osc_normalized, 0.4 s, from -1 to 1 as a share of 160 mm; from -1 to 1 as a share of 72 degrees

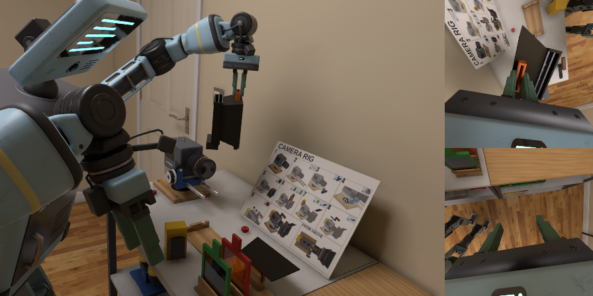R 387 -328 1170, 34 0 -94, 62 -75 22, 70. L 509 391 1304, -2 -4 -100, -100 -5 2, 13. Base. Camera 510 -798 1474, -3 96 -29, 100 5 6

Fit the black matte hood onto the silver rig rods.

[0.000, 0.000, 0.000, 0.000, 0.000, 0.000, -0.27, 0.020, -0.228, -0.307, -0.013, 0.002, -0.230, 1.00, 0.000, 0.000, 0.000]
